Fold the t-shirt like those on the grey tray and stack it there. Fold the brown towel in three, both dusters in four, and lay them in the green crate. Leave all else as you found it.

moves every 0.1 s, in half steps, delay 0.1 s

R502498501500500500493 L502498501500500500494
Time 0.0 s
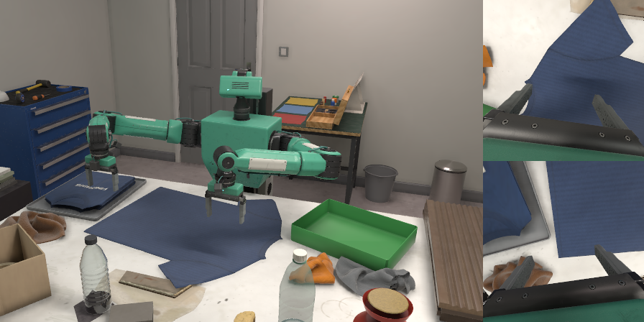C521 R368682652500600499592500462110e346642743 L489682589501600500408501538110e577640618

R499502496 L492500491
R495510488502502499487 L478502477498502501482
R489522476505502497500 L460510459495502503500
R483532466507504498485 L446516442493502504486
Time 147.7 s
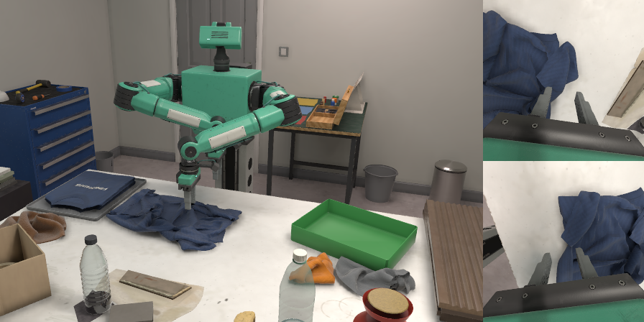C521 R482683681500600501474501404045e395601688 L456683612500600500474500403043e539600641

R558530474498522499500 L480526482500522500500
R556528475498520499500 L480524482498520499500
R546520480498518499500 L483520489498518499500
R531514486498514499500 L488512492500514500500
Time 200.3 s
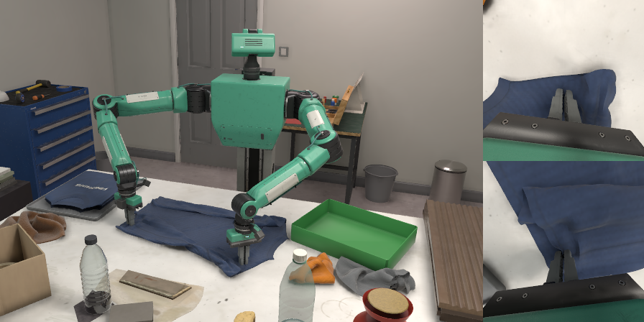C521 R393720648501600500582499443002e356620721 L505721582501600499407500462003e577627628

R506498500 L498500499
R504498499
L501498502
hold
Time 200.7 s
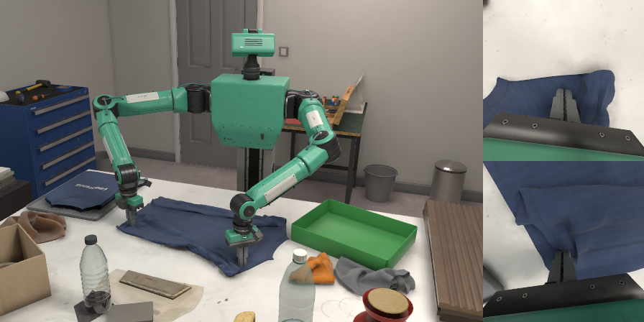C521 R394720647500600500582500443002e357620721 L505721581501600500407501462003e576627628

hold
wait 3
R501494502 L502494501499498502500
R499490502 L502490501
R500484500500498500500 L501484502500498500500
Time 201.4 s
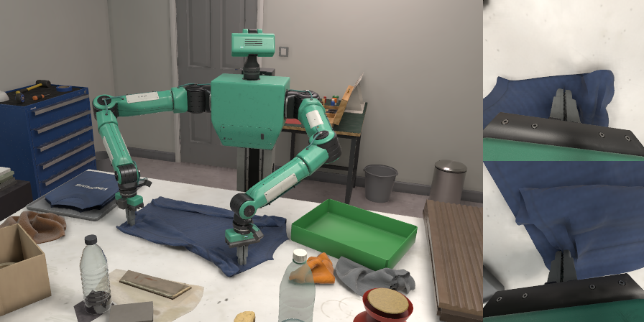C521 R393719647500600500583500443002e356619721 L505720581500600499408500461003e577627627

R498480499 L501478502500496500500e496484499
R496478499500498500500 L502474501500494500500
R496476499 L502472501500494500500
R497476497500496500500 L499468502500494500500
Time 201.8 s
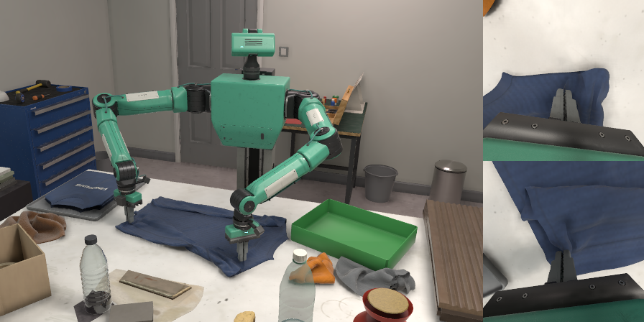C521 R392714647501600500584500445002e356618722 L504714581500600499410500457003e578623627

R495478494 L498466499500494500500
R493480494498498499500 L498464499499492502500
R493484494498498501500 L498464499499490502500
R494486492e503492489 L498458499498488501500
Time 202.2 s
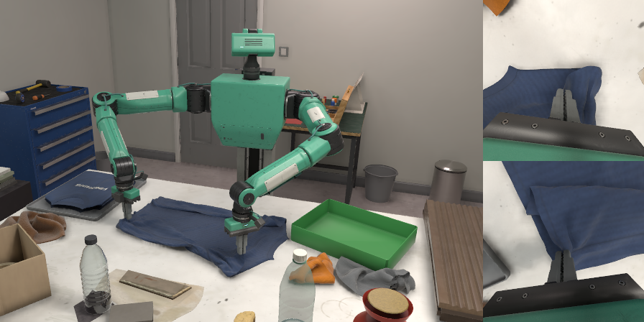C521 R391711645501600499585499447002e356617723 L504708581500600499412499452003e579619627

R495488490498498501500 L496456501498488501500
R493488488498496501500 L494454498498486501500
R491488487497496503500 L492452498498486501500
R492490485 L492454498498488501500
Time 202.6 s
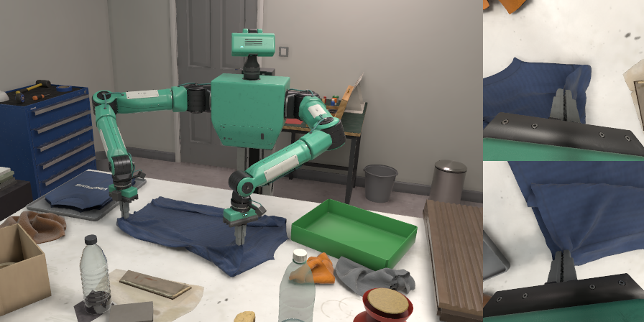C521 R389709642499600498586499448002e356615723 L502698580499600497418498443003e579613627

R493490483498498501500 L493456496497488503500
R493492483498498501500 L493460496497486503500
R493492483497498503500 L491462495498486501500
R491494483497498503500 L489468497499488502500
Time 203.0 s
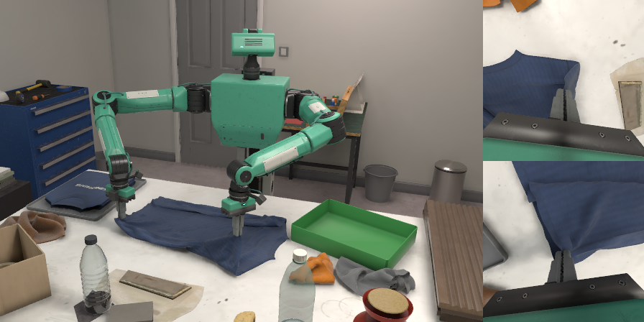C521 R387708638498600496586500450002e356615721 L499689579498600495424495436003e579609627

R491494483498498501500 L489476497498486501500
R491496483498498501500 L491484495497486503500
R491498483495498503500 L490490493497488503500
R491500483495496503500 L490496491497488503500
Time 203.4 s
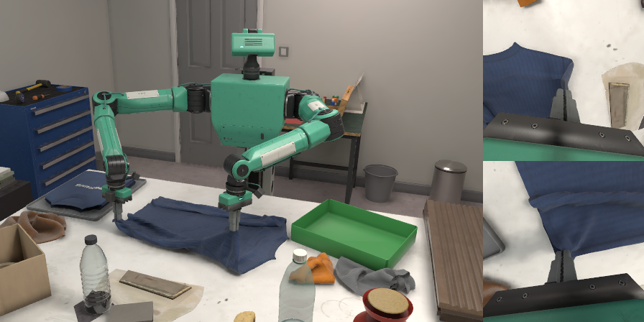C521 R384707634497600494587499451002e357615719 L497686577497600493431493428003e577607627

R491502483 L490498493497488503500
R491504481498498501500 L490498491497488503500
R489506480495496503500 L489498488497490503500
R489508482495496503500 L489498488497490503500
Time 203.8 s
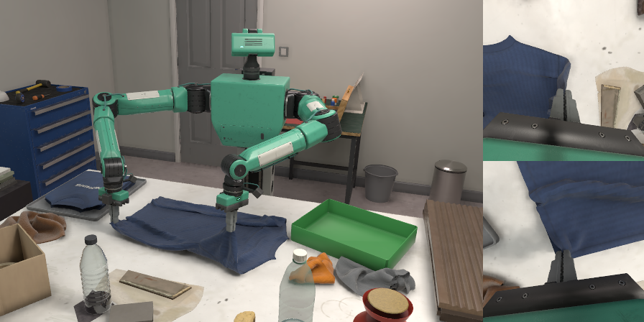C521 R381709629496600491588499453002e358616717 L494686575495599491437490423003e574608627

R490508484 L488498490497490503500
R492508485498498501500 L488498490498490501500
R492508485497498503500 L491498489498492501500
R493508488497498503500e507504483 L492498491498494501500
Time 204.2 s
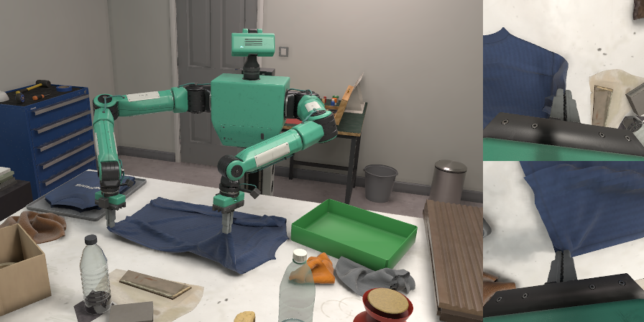C521 R379711625495599489589500455002e359618714 L491685572495599488443488419003e571608627

R495506490498498501500e505500483 L495498494498494501500e484504499
R496502493 L497498495498494501500e484500499
R499502496 L497496495e485502500
R501502498 L500500500499498502500e490508499
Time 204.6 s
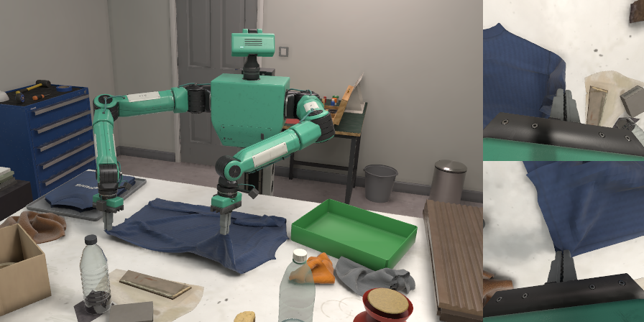C521 R378713624495599488590500455002e360617712 L489685570494599487446486417003e569608627

Le494502500
hold
hold
hold
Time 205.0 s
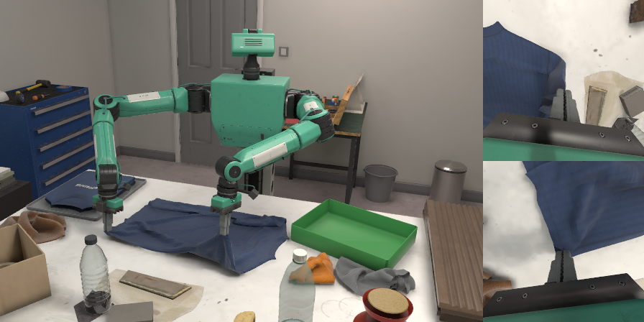C521 R377713623495599488590500455002e360617712 L489686570494599487447486417003e569608627

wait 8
R503496503
R505494506 L505494506
R507490506 L506490508
R510484509500498500500 L509486511
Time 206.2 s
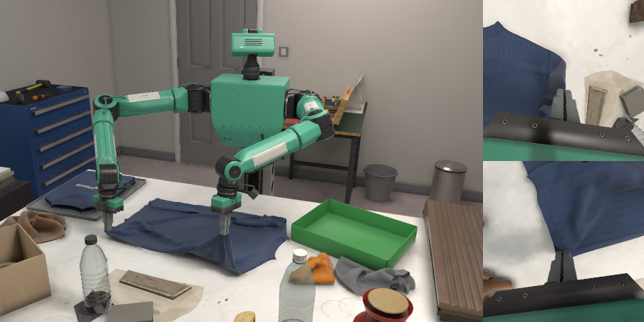C521 R378713624495599488589500455002e360617713 L489685571494599487447486417003e570607627

R513480512 L512484514500498500500
R514478517500498500500 L516482517
R515476519500498500500 L517480520502498501500
R517472520500498500500 L518478524502496499500
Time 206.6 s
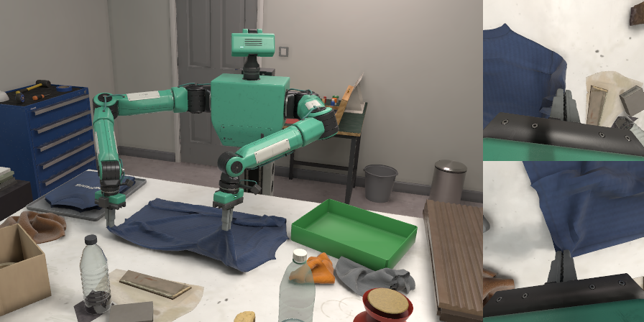C521 R380709626495599488590499457002e358615716 L492682574494599487447486416003e574604627

R521472521500496500500 L517476528
R520474525 L518478530
R517474526500498500500 L520478531502498501500
R519474529 L521478534502496501500
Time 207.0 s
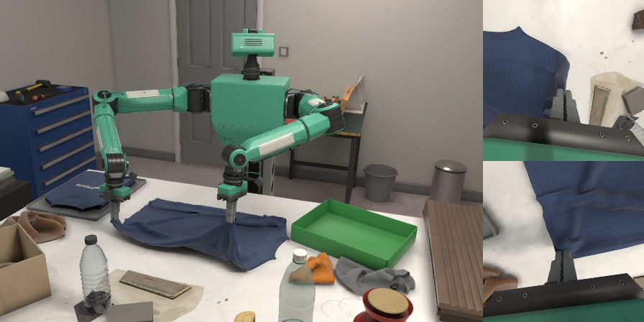C521 R384703631495599487591499458002e357613721 L495677579495599488449487415003e580600628

R518478530500498500500 L520482537502496499500
R518478530502498499500 L520482539502498499500
R516478530 L520482539504498499500
R516482530 L520486539504498499500
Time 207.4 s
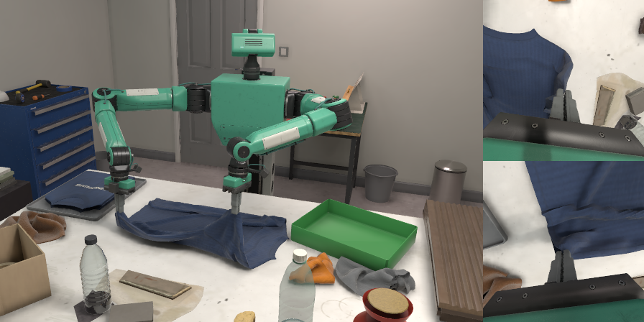C521 R387699637496599488591499459002e355612726 L499673587496599489451489414003e586597629

R517488528 L520492539502498499500
R514494523 L518498539502500499500
R511500520502500499500 L516506536504500499500
R511506518 L517516534504498499500
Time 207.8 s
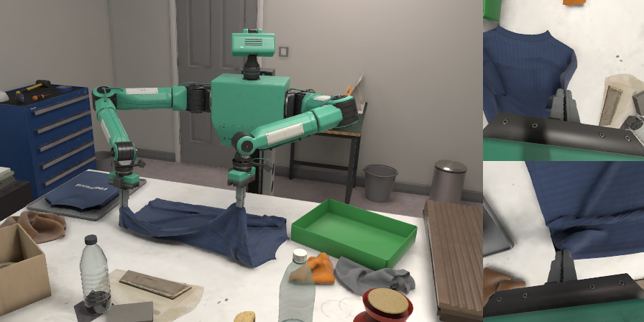C521 R390697643496599489591499460002e354612729 L503672595497600492451491413003e591596630

R510510516 L517526534
R508512515 L517532532502498499500
R510514516 L517536532e506510500
R508516515 L516540532502500499500
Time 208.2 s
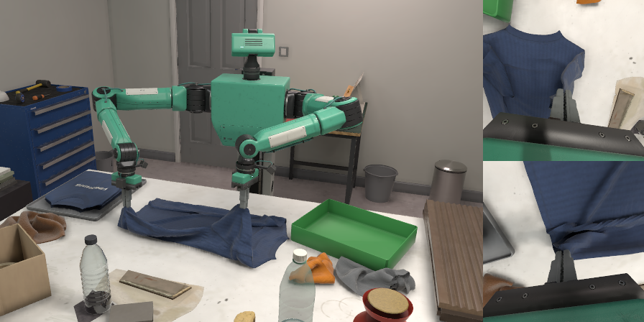C521 R392700646496599489591499459002e354613731 L506679603498600494452493412003e594598630

R509518513502500501500 L514542531502500499500
R509518513e503502489 L515544534
R509516513e502500492 L517544534502498501500
R508514515 L517540534
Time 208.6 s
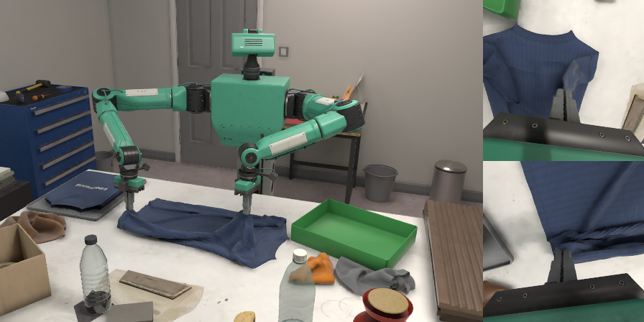C521 R393704649496599491591500459002e354614730 L509689610498600495452495412003e596602630

R509514517 L517538534502500499500
R510512516501500498500 L515536534502500499500
R508514515 L517538534502498499500
R508514515 L517538534
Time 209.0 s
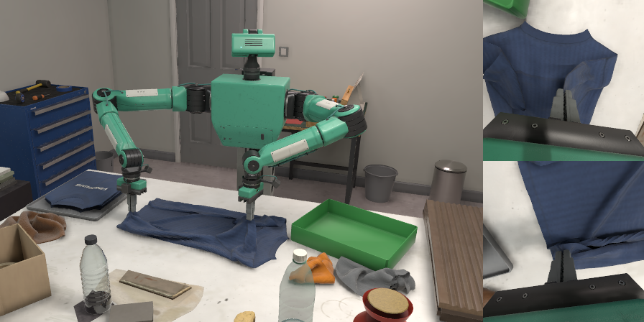C521 R395708652497600491591499459002e353615731 L512697617499600497453497412003e598606630

R509514517502500501500 L518540537502498499500
R509512517 L517536534
R510512516 L517536534e504514499
R508512515 L515532534502500501500
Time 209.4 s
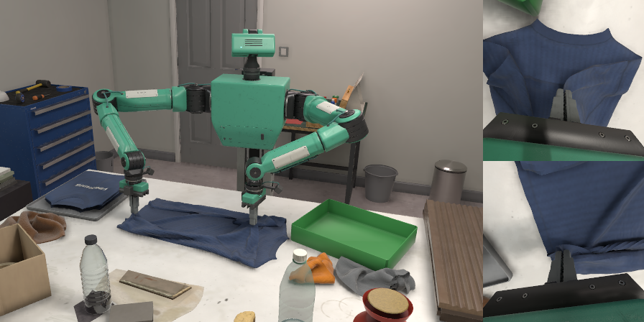C521 R396711655497600492591499459002e353616732 L516706624500600498454498411003e599610630

R509510513 L514530531
R507510512 L514528529502498499500
R507508512502500499500 L513520527
R507508511 L511518524500500500500
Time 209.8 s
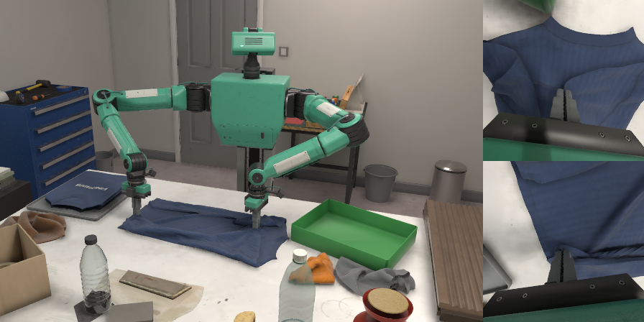C521 R397714658497600492591499459002e353616732 L518713631500600500455500411003e600613630

R506504508 L511516520
R506502508 L509512517
R504502507502498501500 L508510515
R505502506 L507508511
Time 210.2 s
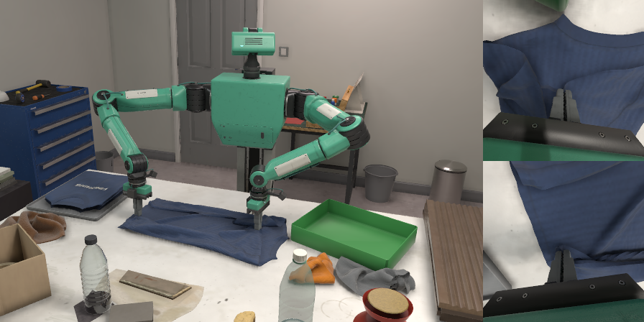C521 R398716660498600493591499460002e353617732 L520717635500600499454500411003e601615631

L506504508
hold
R501498502
hold
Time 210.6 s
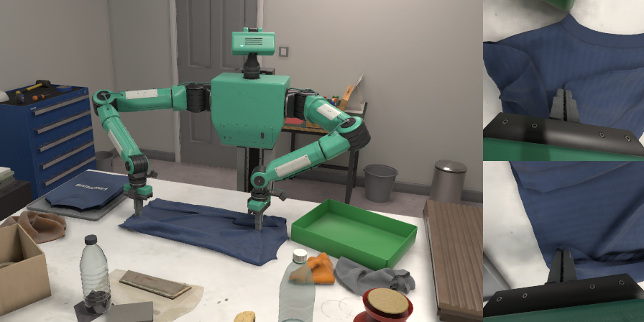C521 R399716660498600494592500460002e353617731 L521717636500600499454500411003e601616631

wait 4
L505500506
R503498503 L507500511
R505498506 L508500515
R505498506 L507498517
